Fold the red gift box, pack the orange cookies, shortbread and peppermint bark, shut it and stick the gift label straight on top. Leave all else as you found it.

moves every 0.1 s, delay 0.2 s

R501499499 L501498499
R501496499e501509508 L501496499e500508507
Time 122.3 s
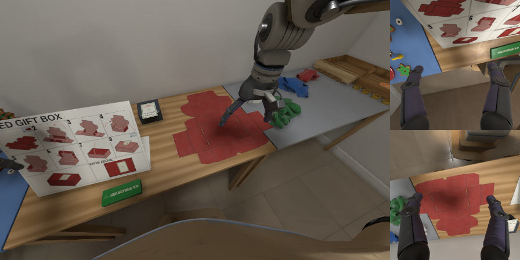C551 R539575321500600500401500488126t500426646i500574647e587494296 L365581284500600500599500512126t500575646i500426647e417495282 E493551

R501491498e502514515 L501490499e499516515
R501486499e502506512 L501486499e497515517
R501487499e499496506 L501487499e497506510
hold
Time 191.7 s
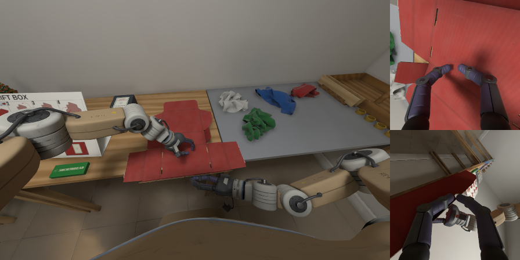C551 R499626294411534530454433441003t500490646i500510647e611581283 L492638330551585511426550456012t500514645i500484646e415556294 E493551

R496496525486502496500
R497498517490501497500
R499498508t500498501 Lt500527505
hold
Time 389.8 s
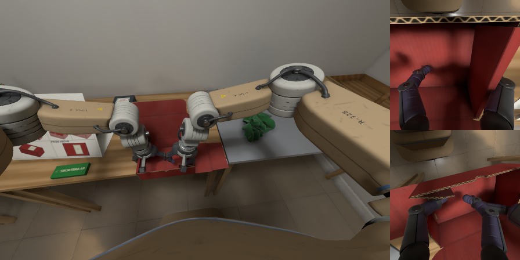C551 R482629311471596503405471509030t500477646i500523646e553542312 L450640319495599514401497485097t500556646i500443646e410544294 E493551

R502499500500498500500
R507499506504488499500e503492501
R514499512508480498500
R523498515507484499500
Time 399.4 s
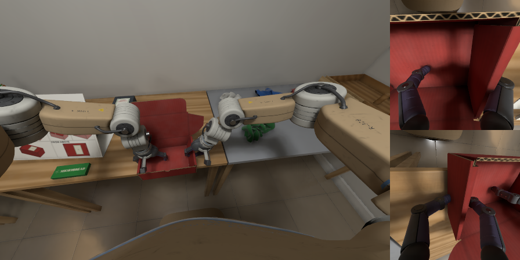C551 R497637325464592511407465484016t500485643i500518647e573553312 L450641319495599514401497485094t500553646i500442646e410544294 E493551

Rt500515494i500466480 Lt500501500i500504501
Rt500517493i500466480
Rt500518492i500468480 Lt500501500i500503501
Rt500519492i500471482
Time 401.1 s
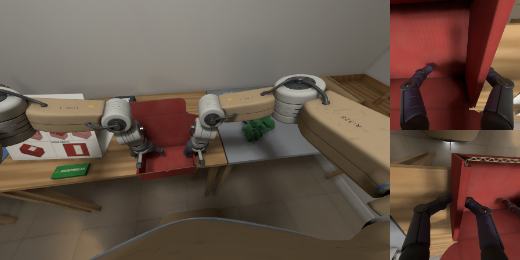C551 R497637325485598514402487483003t500487644i500507644e556547312 L446638326500598519401502486088t500553646i500448647e404543292 E493551

R504500502t500520489i500473483 L501499515502500499500
R508500507 L507498513
R511500514 L510498515
R512500518 L511499518
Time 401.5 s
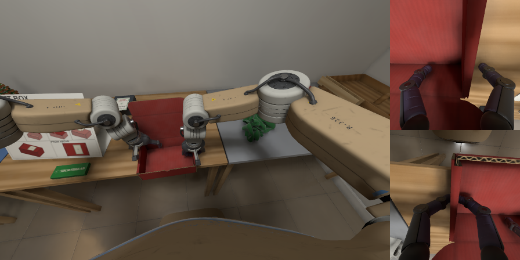C551 R497637325496599515401499483003t500487644i500506643e548545310 L443638335505597526401509487095t500556646i500444647e400544290 E493551

R514500520501501500500 L513499520
R515500521 L514498521
R515500521 L515498521500501500500
R515500521500500500500 L514498521i500500499
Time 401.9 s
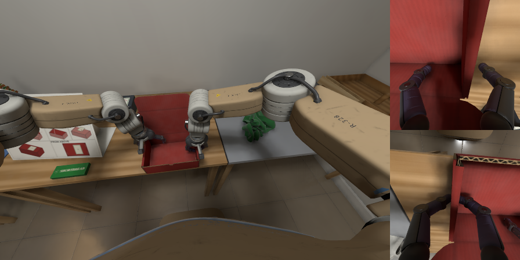C551 R501637332496599516401499483003t500487644i500506643e551545311 L447638342506596526401509487095t500556646i500444647e407544293 E493551

R514500519 L512498518
R512499516 L510498515
R508500510t500521489i500473484 L508499508
R504500504 L504499499
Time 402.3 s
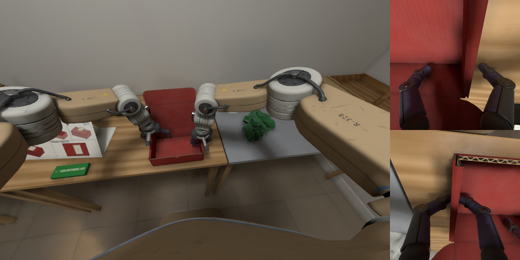C551 R506637340496599516401499484003t500487644i500506643e554545312 L452638351506597525401509488095t500556646i500444646e417546295 E493551

L501499495
L500498496
hold
Li500500501
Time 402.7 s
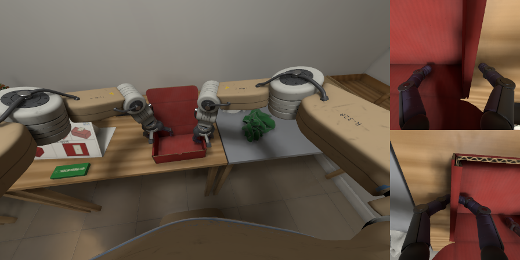C551 R508637343496599516401499484003t500487644i500507643e555544312 L454638353506597525401509488095t500556646i500444646e420546296 E493551

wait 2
Rt500521488i500474485 L500499498
L499499498
L499499498
hold
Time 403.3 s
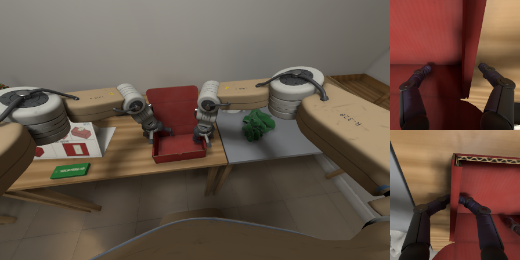C551 R508637343496599516401499484003t500487644i500507643e555544312 L454638352506597526401509488095t500556646i500444647e420546296 E493551

hold
Rt500515493i500481491
Rt500505498i500494498
Rt500499500i500501500
Rt500497500i500503500
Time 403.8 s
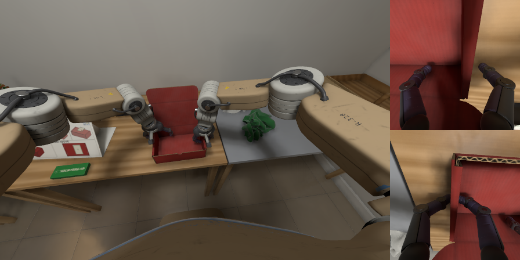C551 R508637343496599516401499484003t500487644i500507643e555544312 L454638352506597526401509488095t500556646i500444647e420546296 E493551

Rt500495500i500506500
Rt500490501i500513502
Rt500492501i500515502
Rt500496501i500510502
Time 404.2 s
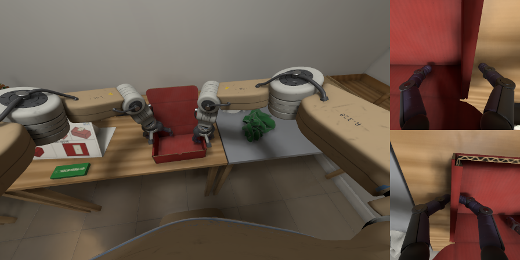C551 R508637343496599516401499484010t500484644i500510644e555545312 L454638352506597525401509488095t500556646i500444647e420546296 E493551

R501495499500500502500i500504501 L500495498
R503481500498500511500t500500501 L500479497
R504466502495497515500 L501462496e495474501
R503456503490489501500e495470500 L502448496501500500500
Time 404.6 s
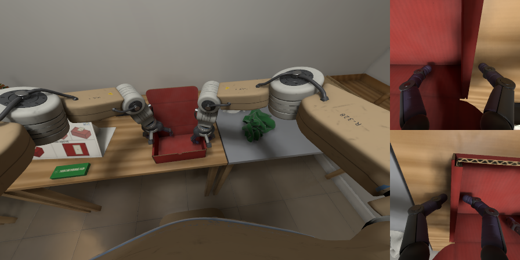C551 R509637343496599516401498484030t500477645i500523646e556544312 L454638352506596526401509488095t500556646i500444647e419546296 E493551

R498456500488478484500e436458488 L498446493501500499500
R493463499493463483500 L486449483502501497500
R495477499498451492500 L474458472503502495500t500494500i500505500
R501493498500445498500 L466474462504503494500t500488500i500511500
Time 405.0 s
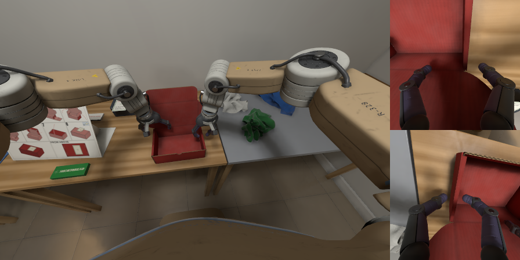C551 R509623344493600503405494470030t500476646i500523646e554534312 L453620351506596527401509488095t500556646i500444647e413534295 E493551

R502499499500444500500 L463486458504503494500i500511500
R501502499500444500500 L462492458504503494500t500492500i500511500
R501504499500445500500e495500498 L463494460504502494500i500511500
R501505498501456500500e497505499 L468495466504502494500t500497500i500512500
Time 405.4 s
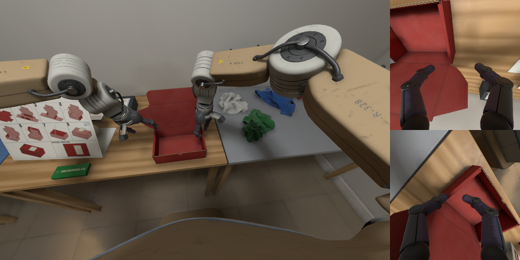C551 R508618344500600499449499414030t500476646i500523646e547527309 L442609338514593533402517493077t500546646i500452647e390528285 E493551

R501506498501471500500e497510500 L477497474504502495500t500495500i500512500
R502507499500485500500 L488497485503502497500t500491500i500512500
R502508499 Lt500488500i500512500
R502508498 Lt500488500i500506500
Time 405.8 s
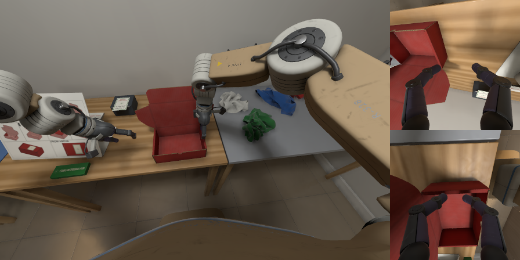C551 R509619344500600500509500400030t500476646i500523646e546526309 L429606325523589538403526497060t500542646i500465647e372530267 E493551

R502508498 Lt500489500i500505500
R502509497 Lt500494499i500511497
R502510498i500500501 Lt500496500i500502500
Lt500493498i500511497
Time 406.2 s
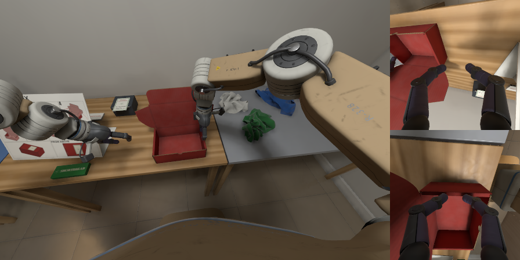C551 R508622345500600500514500401029t500478645i500523646e545529310 L428606324524589539404527498036t500528646i500475647e370531265 E493551

Rt500503500i500495500 Lt500499501i500496501
Rt500507498i500489497
Rt500510497i500484495
Rt500510497i500484495 Lt500501500
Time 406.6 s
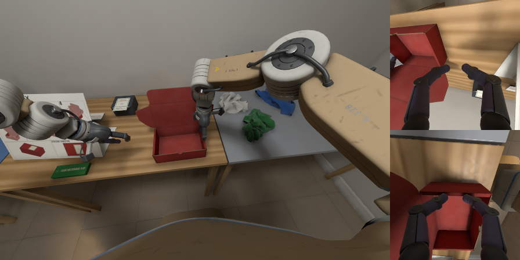C551 R508622346500600500514500401029t500478645i500523646e545529310 L428606324524589539404527498021t500521645i500483645e370531266 E493551

Rt500507499i500491498 Li500499500
Rt500493504i500512505 L501497498
Rt500491505 L502497498
Rt500491504i500513504 L502497499
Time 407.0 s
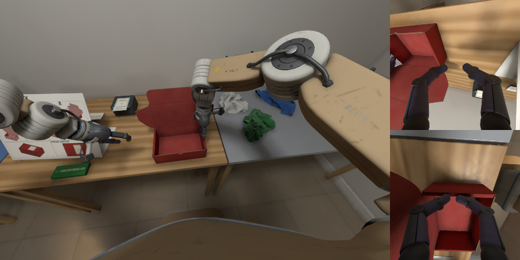C551 R508623346500600501514501401009t500483643i500508641e545529309 L428606323524589539404527498030t500524646i500477646e370531265 E493551

Rt500491504i500510503
Ri500510503
Rt500491504i500510503
R503504495t500490504i500511503
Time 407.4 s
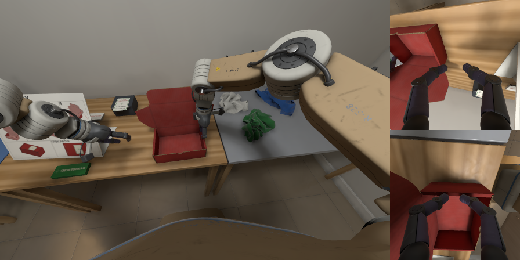C551 R508622346500600501514501401021t500479645i500517645e545529310 L428606324524589539404527498030t500524646i500477646e370531265 E493551

R503497494i500512503
R503488495t500490503
R503478496i500504501
R508472493502505502500t500503499i500497499
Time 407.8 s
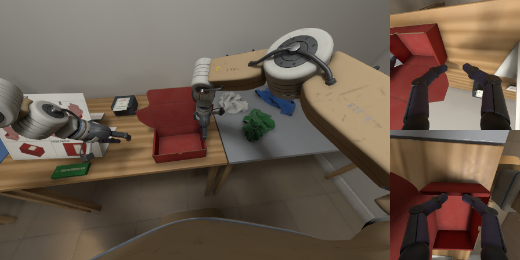C551 R508622345501600500514500401032t500476647i500525647e546528310 L428606324524589539404527498030t500524646i500477646e370531265 E493551

R516472492507514504500t500507498i500495499
R525478492512523507500t500494498i500508499
R530486492516530511500t500479498i500522499
R533492491518534515500t500468499i500532500
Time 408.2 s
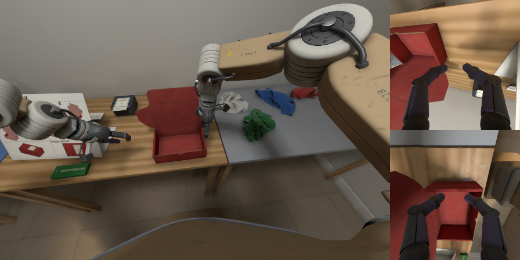C551 R512612343498600505505505400037t500473648i500526647e555521310 L428606323524589539404527498030t500524646i500477646e370531264 E493551

R534494491518536519500e560504496
R531496491516534522500e552508493
R529497492515533524500i500505499e545513492
R527498493514532527500e542519491
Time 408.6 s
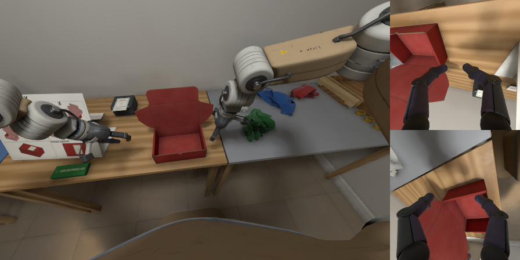C551 R523608341487594532458524413092t500445646i500553648e580519310 L428606323524589539404527498030t500524646i500477646e369531264 E493551

R524499494513530529500
R519499494512526528500
R512499496509518522500
R507500496507513519500
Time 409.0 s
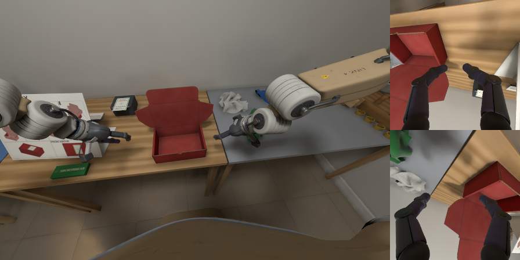C551 R534607339476577559417515446100t500441646i500558647e598526307 L428605324524589539404527498030t500524646i500477646e369531264 E493551

R504500496506511518500
R506498497505510514500
R507496499 L501499499
R502495500502501503500
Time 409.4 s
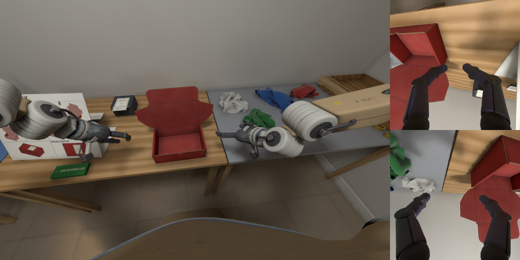C551 R537607338470563572406493467100t500441646i500558647e612540300 L428606324524589539404527498030t500524646i500477646e369531264 E493551

hold
hold
hold
hold
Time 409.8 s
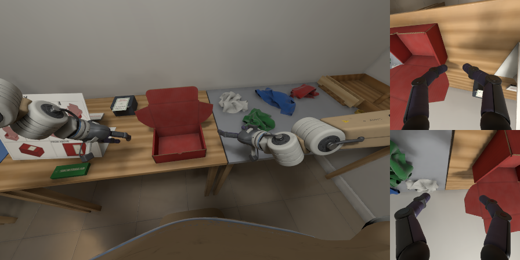C551 R539607338470559575405487472100t500441646i500558647e619548293 L428606324524589539404527498030t500524646i500477646e369531265 E493551

E499500
E484494
E456485
E420472
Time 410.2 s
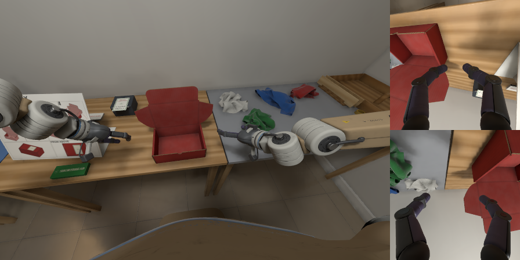C551 R539606338469558575405487471100t500441646i500558647e619548293 L428606323524589539404527498030t500524646i500477646e369531264 E493551

R500499499 E389461
E373456
E373456
E393463
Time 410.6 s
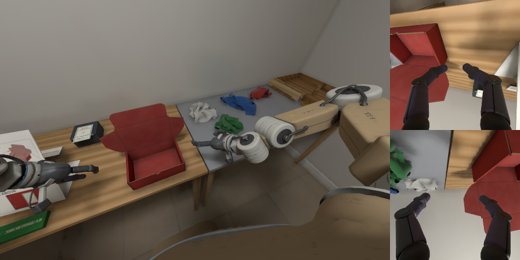C545 R503608344447558562419487443100t500441646i500558647e594550326 L402608295510589544409527468030t500524646i500477646e365533221 E475544

E427474
hold
hold
hold
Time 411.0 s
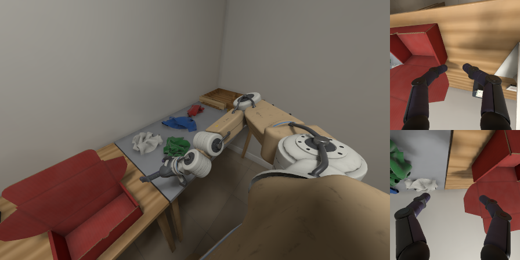C536 R456611334426558534450487414100t500441646i500558647e546553355 L384611248491589545431527433030t500524646i500477646e381536165 E450536

hold
hold
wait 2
Re501506499
Re505516496
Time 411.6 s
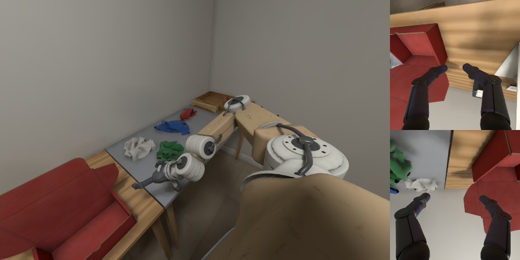C535 R452612332425558532453487413100t500441646i500558647e541553357 L384611243490589544433527430030t500524646i500477646e384537160 E448535

Re508522495
Re508523494
Re508523493
Re507523492
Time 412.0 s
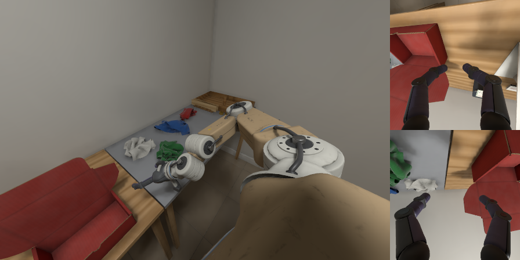C535 R452612332425559532453487413100t500441646i500558647e543558356 L384611243490589544433527431030t500524646i500477646e384536160 E448535

Re506523491
Re504524490
Re503525489
Re501525488
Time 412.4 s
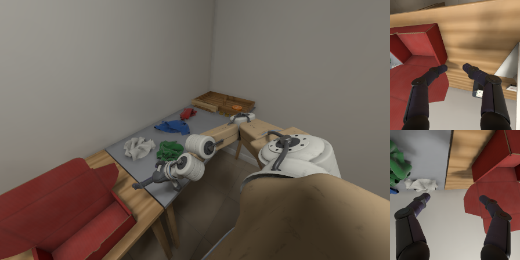C535 R452612332425559531453487413100t500441646i500558647e546568353 L384611243490589544433527430030t500524646i500477646e384537160 E448535

Re501526486
Re499523487
hold
hold
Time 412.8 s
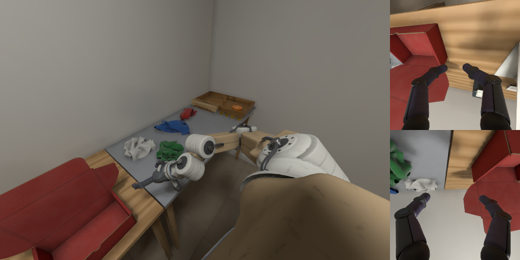C535 R452612332425559531453487413100t500441646i500558647e548578349 L384611243490589544433527431030t500524646i500477646e384536160 E448535

hold
hold
B500496500
B500491500
B501484500
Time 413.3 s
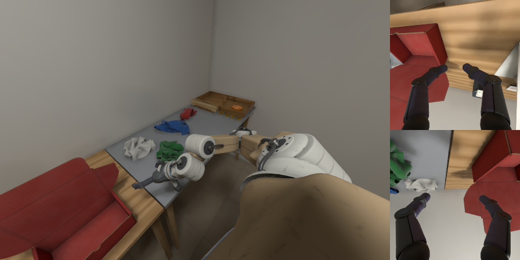C535 R452612332425558532453487413100t500441646i500558647e548581347 L384611243490589544433527430030t500524646i500477646e384536160 E448535

B501478500
B502471500
B502465500
B502459500
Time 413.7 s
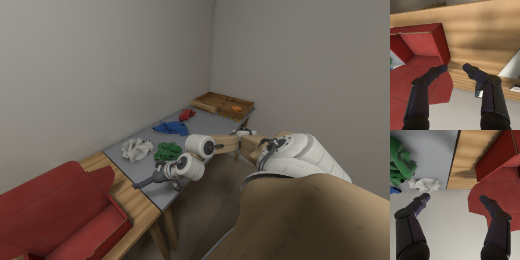C535 R452612332425558532453487413100t500441646i500558647e548581348 L384611244490589544433527431030t500524646i500477646e384536161 E448535

B502454500
B502448500
B503442500
B503438500
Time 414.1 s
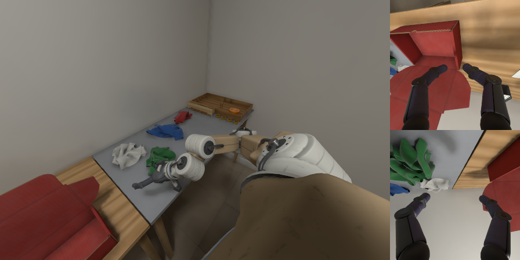C535 R452612332425559532453487413100t500441646i500558647e548581347 L384611244490589544433527431030t500524646i500477646e384536161 E448535

B503435500
B503432500
B503428500
B503426500
